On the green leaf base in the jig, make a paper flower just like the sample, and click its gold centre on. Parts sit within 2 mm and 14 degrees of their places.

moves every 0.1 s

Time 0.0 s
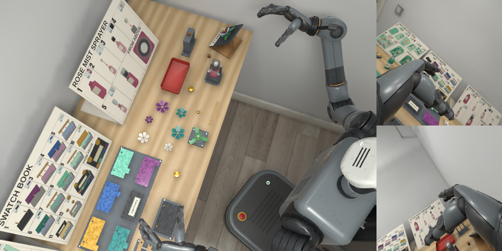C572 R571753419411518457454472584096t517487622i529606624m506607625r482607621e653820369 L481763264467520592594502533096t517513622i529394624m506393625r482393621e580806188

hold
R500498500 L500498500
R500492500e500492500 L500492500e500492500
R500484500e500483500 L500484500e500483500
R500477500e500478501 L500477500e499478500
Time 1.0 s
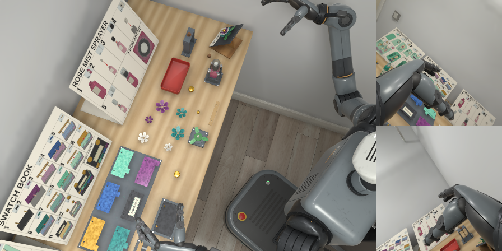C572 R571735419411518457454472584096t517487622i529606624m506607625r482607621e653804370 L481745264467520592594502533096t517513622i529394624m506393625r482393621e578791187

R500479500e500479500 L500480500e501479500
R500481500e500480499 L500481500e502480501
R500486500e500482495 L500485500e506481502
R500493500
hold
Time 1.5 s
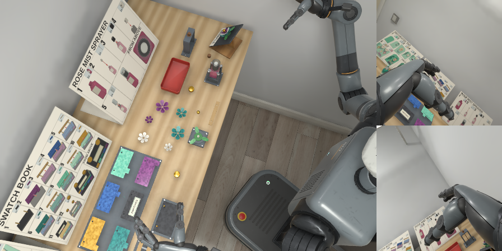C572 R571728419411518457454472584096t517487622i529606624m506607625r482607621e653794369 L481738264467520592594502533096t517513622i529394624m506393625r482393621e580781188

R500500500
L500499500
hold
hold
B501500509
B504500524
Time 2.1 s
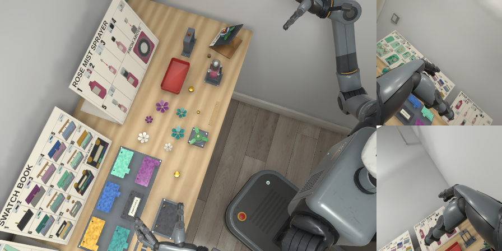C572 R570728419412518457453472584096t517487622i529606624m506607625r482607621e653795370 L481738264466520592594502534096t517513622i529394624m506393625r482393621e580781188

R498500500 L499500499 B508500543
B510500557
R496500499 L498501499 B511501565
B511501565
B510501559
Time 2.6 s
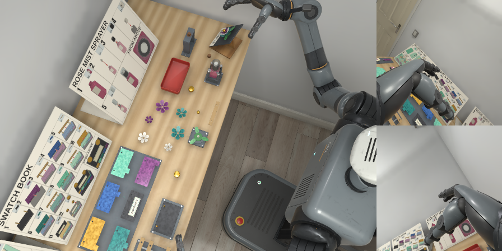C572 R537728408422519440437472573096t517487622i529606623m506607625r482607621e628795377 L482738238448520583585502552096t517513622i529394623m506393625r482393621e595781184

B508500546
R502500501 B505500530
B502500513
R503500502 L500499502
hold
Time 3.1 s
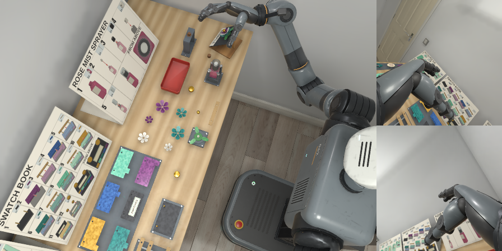C572 R523728401429518432430472566096t517487622i529606624m506607625r482607621e616795379 L484738226440520578580502561096t517513622i529394623m506393625r482393621e602781184

hold
L500500500
hold
hold
hold
Rm500499500
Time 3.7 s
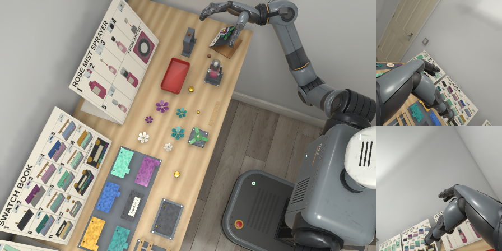C572 R523728402428518433430472566096t517487622i529606624m506607625r482607621e617795379 L484738227441520578580502560096t517513622i529394623m506393625r482393621e602781184

Rm500485500r501492501
Rm500453486r503463497
Ri500499500m500445466r505438472
Rm500459455r504447451
Rm500482465r501473456
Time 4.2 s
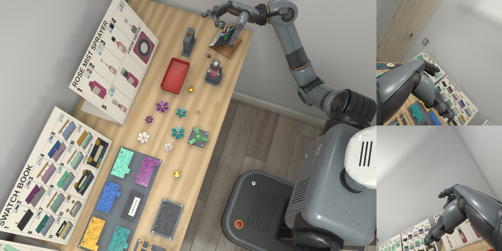C572 R523728401429518433430472566072t517487622i529605624m506547585r487541584e617795379 L484738226440520578580502560096t517513622i529394623m506393625r482393621e602781184

Rm500495483r500494476
Rr500498492
Rr500500495
Rr500501496
R499499499498500500500
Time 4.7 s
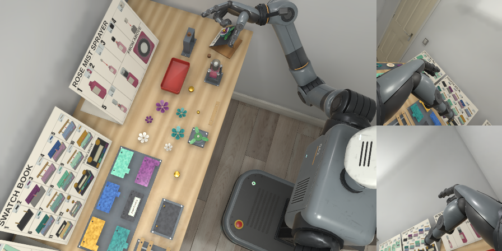C572 R523728401429518432430473566071t517487622i529605624m506544575r487540567e617795379 L484738226440520578580502560096t517513622i529394623m506393625r482393621e602781184

R497497498495500501500
R495495497492499502500e500501499
R493494496489499503500e501501499
R492493495485499503500e500501498
R491491494481498504500e499502497
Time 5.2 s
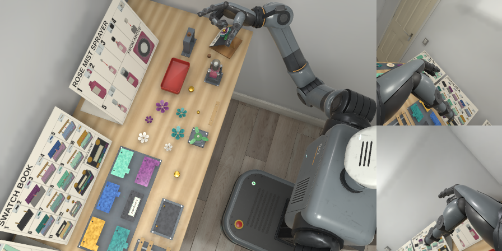C572 R520725399429501429430484570071t517487622i529605624m506544575r487540567e617795378 L484738226440520578580502560096t517513622i529394623m506393625r482393621e602781184

R489489493478497505500e498502496
R488488494475496505500e498502496
R488488494471495505500e498503496
R488489495467495505500e498504495
R487489495464494506500e498504494
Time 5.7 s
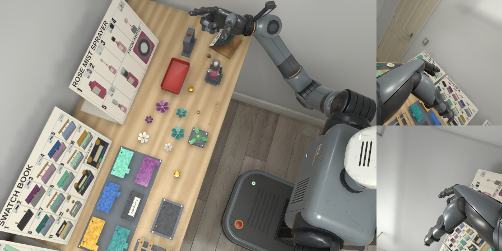C572 R513717396437457435425514565071t517487622i529605624m506544575r487540567e615796376 L484738227440520578580502560096t517513622i529394623m506393625r482393621e602781184

R487491496462492506500e498503493
R487494498459490506500e498504493
R487498500456489506500e498504493
R486502502453488506500e498504492
R486507502451488506500e498504492
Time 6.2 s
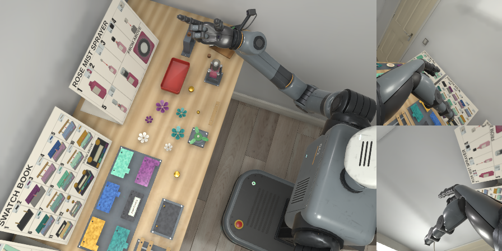C572 R506714397453414480413543523071t517487622i529605624m506544575r487540567e614798372 L484738227440520578580502560096t517513622i529394623m506393625r482393621e602781184

R485513502450487506500e499504492
R485519501448486507500e499504492
R484525500447485508500
R484532497445485508500
R483538493444486508500e502502497
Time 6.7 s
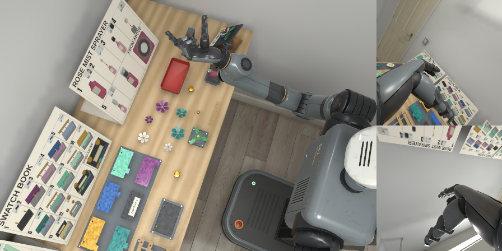C572 R498728399460427555410521462071t517487622i529605624m506544575r487540567e612801366 L484738226440520578580502560096t517513622i529394623m506393625r482393621e602781184

R485543491444488508500e502501497
R489544491445490510500e500502494
R492542492445493511500e498503494
R495540494444496513500e496502494
R498538493446499514500e495502494
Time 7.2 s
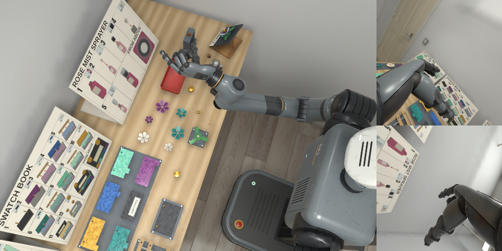C572 R494753396458500591418456462071t517487622i529605624m506544575r487540567e612802363 L484738226440520578580502560096t517513622i529394623m506393625r482393621e602781184

R500538491448502514500e495502493
R501538487450504513500e495502493
R501536483452506513500e495501493
R502535481455508512500e495501494
R504533479458510511500e496502494
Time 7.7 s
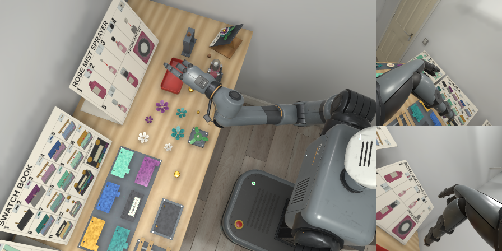C572 R494773389458559569431430519071t517487622i529605624m506544575r487540567e610803359 L484738226440520578580502560096t517513622i529394623m506393625r482393621e602781184

R506531479463511510500e496502494
R506528479466512508500e496501494
R507525479469513507500e496501494
R508522480472513506500e496501495
R508520481476513505500e496501495
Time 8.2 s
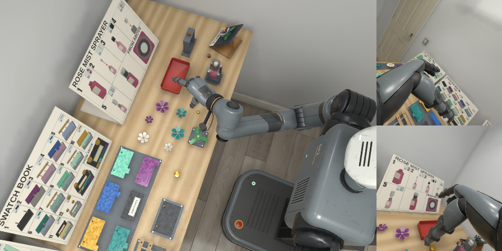C572 R498789376458585533453449572071t517487622i529605624m506544575r487540567e608804356 L484738226440520578580502560096t517513622i529394623m506393625r482393621e602781184

R508517483479512503500e496500496
R508515485482511502500e497500496
R507512487485510502500e497500497
R506510489489509501500e498500498
R505507492492507501500e498500498
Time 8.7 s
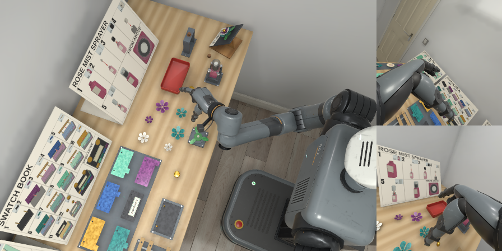C572 R503797367458590513473474593071t517487622i529605624m506544575r487540567e607804354 L484738226440520578580502560096t517513622i529394623m506393625r482393621e602781184

R504505494494505501500e499501498
R503503496496503500500e499501499
hold
hold
R499501499i500499501
R495506495499500497500t500506502i499489502e492497505
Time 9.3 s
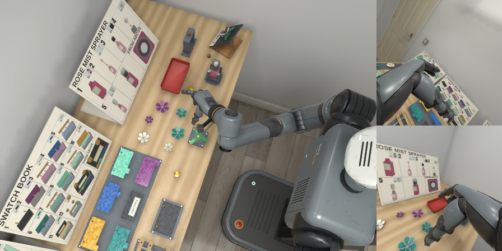C572 R504798365458590511477478595071t517487622i529605624m506544575r487540567e607804354 L484738226440520578580502560096t517513622i529394623m506393625r482393621e602781184

R490512490498500494500t500511502i499483500e485494509
R486523488497500490500t500512501e481495502
R485533487496500487500t500511499i499490492e480497493
R486537487496500485500t500510494
R486537489496499484500t500509490i500497493
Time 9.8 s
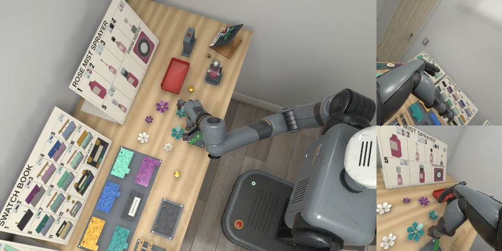C572 R497812359476597506474488596043t517504622i527584619m506544575r487540567e597802353 L484738226440520578580502560096t517513622i529394623m506393625r482393621e602781184

R487537489496499484500t500505493i500498496
R487536489496500486500t500503496i500500499
R488531490497500489500t500503501i500496498m500500499r500500499
R491522491498500493500t500501498i500500499r500501500
R495511495499500497500t500501500i500498500
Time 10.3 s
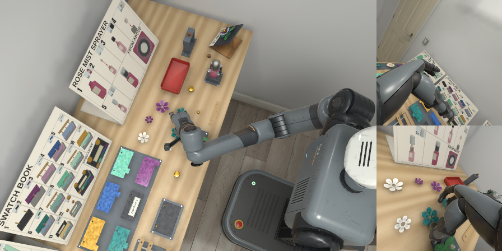C572 R492830353500600500473500596034t517511615i527580614m506544575r487540566e586799347 L484738226440520578580502560096t517513622i529394623m506393625r482393621e602781184

Rt500499498i500502500r500500501
R500500500
Rt500501496i500499496
Rt500502500i500498500r500500499
Rt500507499i500493499m500500498r500500497
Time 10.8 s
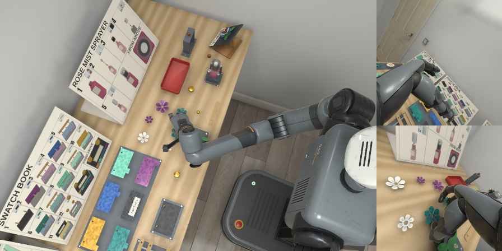C572 R492831353500600500473500596033t518512613i527580613m506544574r487540567e586799347 L484738226440520578580502560096t517513622i529394623m506393625r482393621e602781184

Rt500501500i500499500m500500501r500500499
Rt500504499i500496498m500500499r500500499
Rt500506499i500495498m500500497r500500497
Ri499494498
Rt500496498i501504499m500500502r500500502
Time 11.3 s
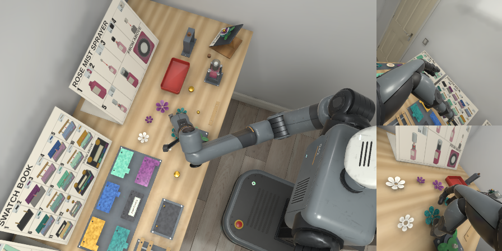C572 R492831353500600500473500596022t518520611i526572611m506544571r487540563e586799347 L484738226440520578580502560096t517513622i529394623m506393625r482393621e602781184

hold
hold
Rm500500501
hold
hold
R502506500
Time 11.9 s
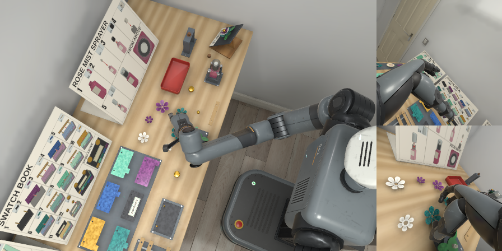C572 R492831353500600500473500596032t517513610i527579611m506544575r487540567e586799347 L484738226440520578580502560096t517513622i529394623m506393625r482393621e602781184

R503512499500501500500
R503515499
R502515499
R501513500
R500508500
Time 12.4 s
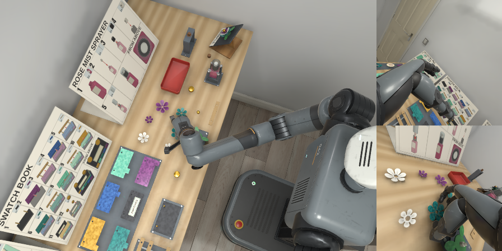C572 R493838353500600500474500596032t517513610i527579611m506544575r487540567e588800346 L484738226440520578580502560096t517513622i529394623m506393625r482393621e602781184

Re499499503
R500501500
hold
R500500500t500503498i500497498
Rt500508498i500495499
Rt500505498i500496499
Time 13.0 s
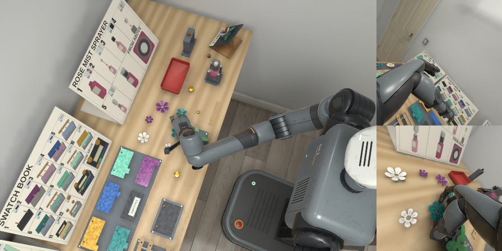C572 R493839353500600500474500596027t517516608i527576609m506544575r487540567e588799347 L484738226440520578580502560096t517513622i529394623m506393625r482393621e602781184

Rt500504499i500495500
Rt500503500i500495500
hold
Rt500499500i500498499
Rt500500499m500500497r500500498
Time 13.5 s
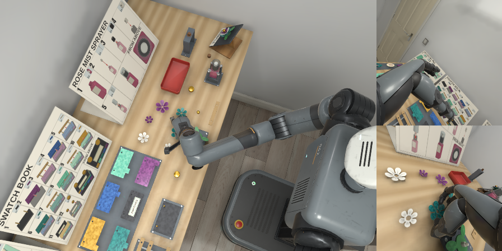C572 R493839353500600500474500596022t517519608i526572610m506544575r487540567e588799347 L484738226440520578580502560096t517513622i529394623m506393625r482393621e602781184

Rt500502499i500497499r500500497
Rm500500497
Rm500500497r500500497
hold
hold
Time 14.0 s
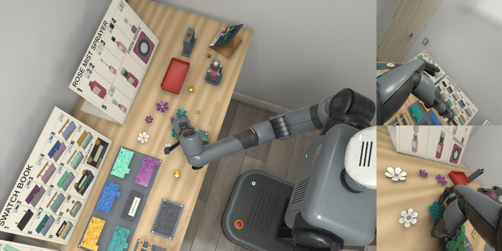C572 R493839353500600500473500596022t517519608i526572609m506544570r487541562e588799347 L484738226440520578580502560096t517513622i529394623m506393625r482393621e602781184

R500492500500498500500
R501483500500495500500
R504479500500490500500
R508480499500485500500e511502520
R510483498500483500500e514500527
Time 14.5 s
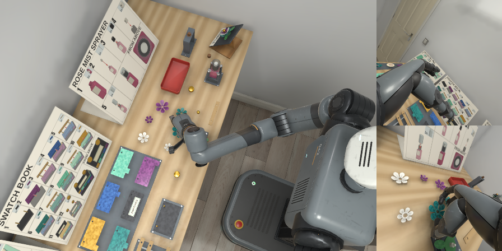C572 R494831352500600500460500592022t517519608i526572609m506544570r487540562e591800351 L484738226441520578580502560096t517513622i529394623m506393625r482393621e602781184

R513487497500482500500e517501523
R515490496500482500500e521504512
R515493496500482500500e523505509
R516496497500483500500
R518499497500483500500
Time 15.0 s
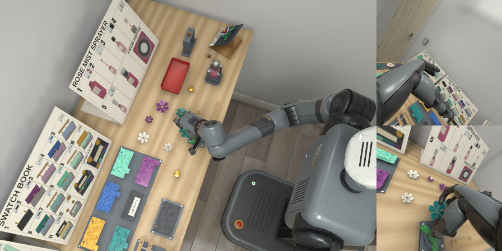C572 R502826351500600500432500573022t517519608i526572609m506544570r487540562e602802360 L484738226441520578580502560096t517513622i529394623m506393625r482393621e602781184

R519501497500482500500
R519502496500483500500
R518503496500486500500
R514503496500490500500
R508502498499495500500
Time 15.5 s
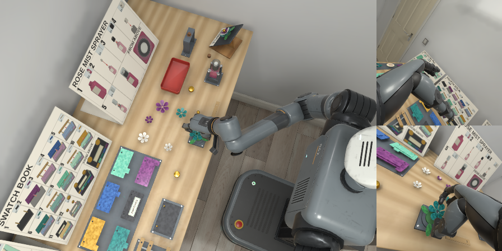C572 R511827349500600500414500552022t517519608i526572609m506544570r487540562e615801366 L484738226441520578580502560096t517513622i529394623m506393625r482393621e602781184

hold
hold
hold
R501503499500501499500
R501506499
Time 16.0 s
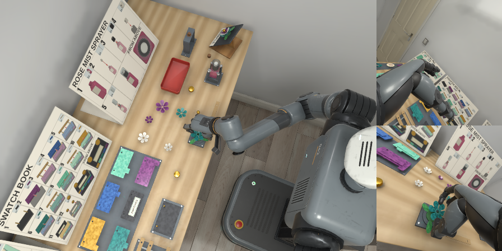C572 R512828348501600499414501551022t517519608i526572609m506544570r487540562e616801366 L484738226440520578580502560096t517513622i529394623m506393625r482393621e602781184

R501510499500501500500
R500513500
R500513500
R500510500
R500506500
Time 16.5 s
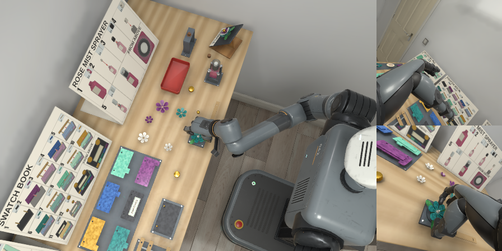C572 R512834348501600500414501552022t517520608i526571609m506544570r487540562e617802365 L484738226440520578580502560096t517513622i529394623m506393625r482393621e602781184

hold
hold
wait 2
Rr500501500
Rt500498501i500502501m500500502r500500502
Rt500495502i500506502m500500504r500500504
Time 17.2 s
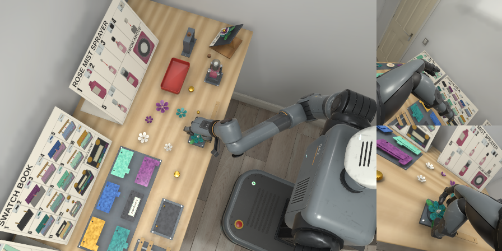C572 R512834348500600499414501552022t517520608i526572609m506544570r487541562e617802365 L484738226440520578580502560096t517513622i529394623m506393625r482393621e602781184

Rt500493502i501508502m500500505r500499504
hold
hold
Rr500500501
hold
hold
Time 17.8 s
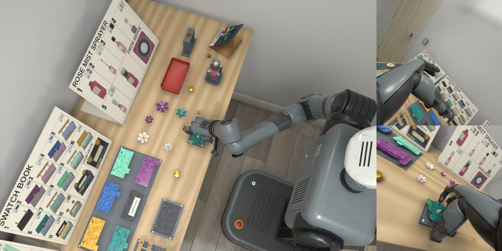C572 R512834348501600499414501552032t517513610i527579611m506544575r487540567e617802365 L484738226440520578580502560096t517513622i529394623m506393625r482393621e602781184

R499490500500500502500
R495480500501500504500t500501500
R481478500501499509500t501504500i500497500m500500499r500500499e490497505
R466481501501498514500t500502498i500498498m500499500r500501500
R460487501502497516500t500502500i500498500m500500499r500500499
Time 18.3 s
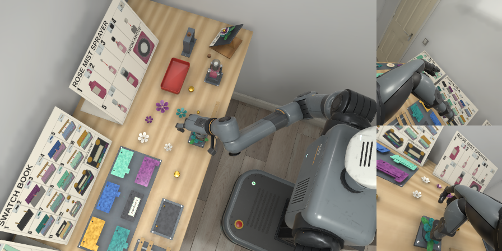C572 R502825348485599501414486550028t517515609i527577610m506544575r487540567e613801367 L484738226440520578580502560096t517513622i529394623m506393625r482393621e602781184

R458491500502497516500t500500498i500500498m500500501r500500501
R454495499502496512500t500501500i500499500m500501500r500499500
R451499500501496506500t500505499i500496498m500500498r500500498
R450503500500496497500t500501499i500500499m500499500r500500499e452487498
R450506500500496488500t500499499m500500501r500500501e442480497
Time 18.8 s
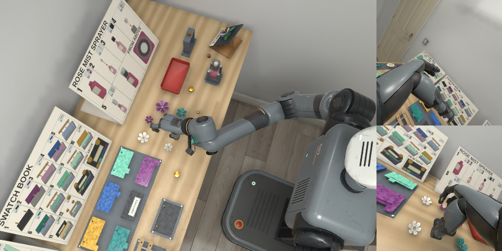C572 R476824348477597502412479543025t517518608i527575609m506543574r487540565e597798365 L484738226440520578580502560096t517513622i529394623m506393625r482393621e602781184

R451509500499497484500i500502500
R455512498499497484500r500500501e441469490
R464513498499497487500e452468493
R474512500499498491500e466474492
R487507500
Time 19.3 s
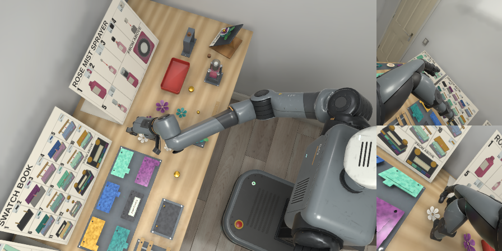C572 R457831348501600500408501540028t517516607i527577609m506544575r487540567e569783361 L484738226440520578580502561096t517513622i529394623m506393625r482393621e602781184

R497502500
hold
hold
R500507502500501500500
R500513504
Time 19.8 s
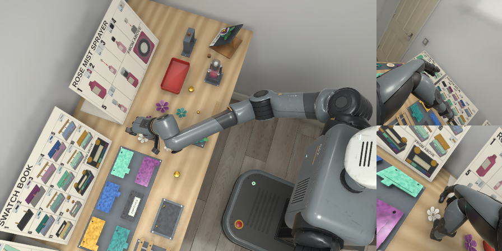C572 R457833349500600500409500540028t517516607i527577609m506544575r487540567e568782360 L484738226440520578580502560096t517513622i529394623m506393625r482393621e602781184

R500516503500501500500
R500516502
R500512500
R500508500
hold
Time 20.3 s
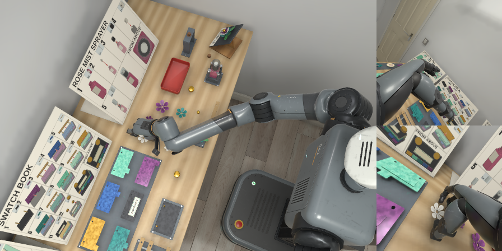C572 R457839350500600500409500541028t517516607i527577609m506544575r487540567e568783358 L484738226440520578580502560096t517513622i529394623m506393625r482393621e602781184

hold
hold
Rt500505500i499495500
R500500500t500511500i499489500
Rt500506500i500499500
Rt500501500i500499500m500500498r500500498
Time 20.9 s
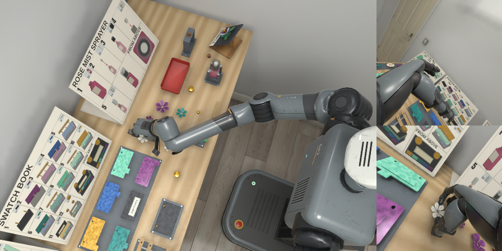C572 R457839350500600500409500541018t517523608i526570609m506544575r487540567e568783358 L484738226440520578580502560096t517513622i529394623m506393625r482393621e602781184

Ri500500499m500500497r500500497
Rt500500499m500500497r500500497
Ri500498500m500500497r500500497
Rt500502500m500500497r500501498
Ri500498500r500501498
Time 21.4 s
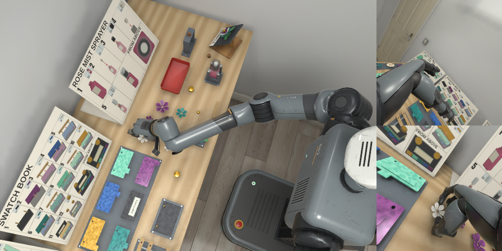C572 R457839350500600500409500541018t517523607i526570609m506544571r487540563e568783358 L484738226440520578580502560096t517513622i529394623m506393625r482393621e602781184

hold
Rm500500499
R501495500t501502500
R503484500500499502500i500498500e505500511
R513476501501497506500e518506523
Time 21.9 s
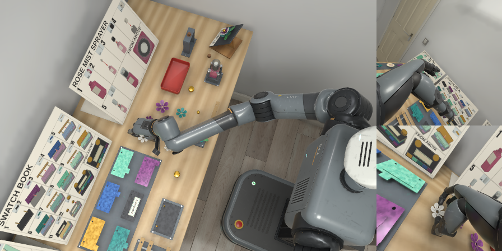C572 R457836349499600500409499540017t517523608i526569609m506544569r487541562e569783360 L484738226440520578580502560096t517513622i529394623m506393625r482393621e602781184

R528471501502494510500t500502499e536515531
R540473500502492513500i500498499e550520532
R545478501502491514500e556518530
R548485500503490511500t500502500e556512526
R550489499503489506500e553505524
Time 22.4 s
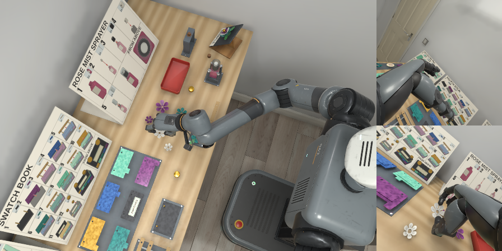C572 R477823349477597502406477526017t517524607i526569609m506544569r487541562e594791376 L484738227441520578580502560096t517513622i529394623m506393625r482393621e602781184

R549494498502489499500e544497524
R548499499501489492500e532490524
R546505499500490487500e524487522
R545510499500491485500
R540513500500492486500
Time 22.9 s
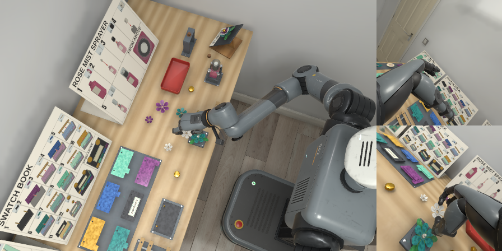C572 R503824349490599501401490508016t517524608i526569609m506544569r487541561e612787388 L484738227441520578580502560096t517513622i529394623m506393625r482393621e602781184

R531514500499494489500
R519511500499496493500
R508505500
hold
hold
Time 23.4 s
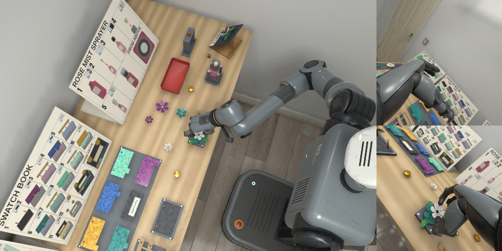C572 R512828349500600500400500501016t517524608i526569609m506544569r487541561e617785390 L484738226440520578580502560096t517513622i529394623m506393625r482393621e602781184

hold
R499501500500501500500
R499504500
R499508499
R500511500
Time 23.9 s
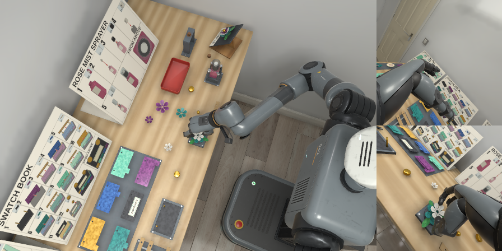C572 R512830348500600500400500502016t517524608i526569609m506544569r487541561e616785390 L484738226440520578580502560096t517513622i529394623m506393625r482393621e602781184

R500511500
R500508500
R500504500
hold
hold
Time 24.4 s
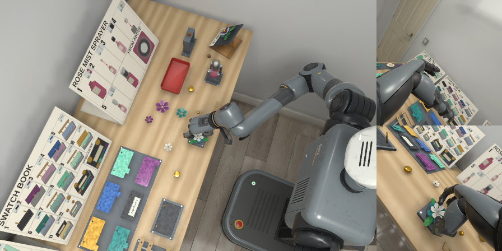C572 R512833349500600500400500502016t517524608i526569609m506544569r487541562e617786389 L484738226440520578580502560096t517513622i529394623m506393625r482393621e602781184

hold
Rt500501500i500499500
Rt501500500i500499500
Rt500499500i500501500
Rt500498500i500502500
Rt499497500i500503500
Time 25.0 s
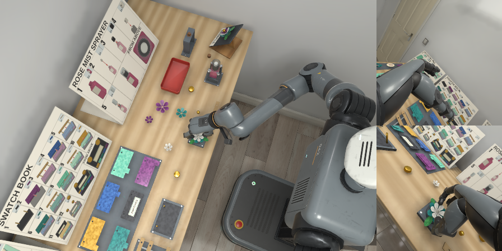C572 R512833349500600500400500502018t517523608i526570609m506544569r487541561e617786389 L484738226440520578580502560096t517513622i529394623m506393625r482393621e602781184

Rt500495500i501505500m500500501r500500501
Rt500495500m500500503r500499503
Ri500503500m500500504r500499504
Rm500500504
Rm500500503r500500502
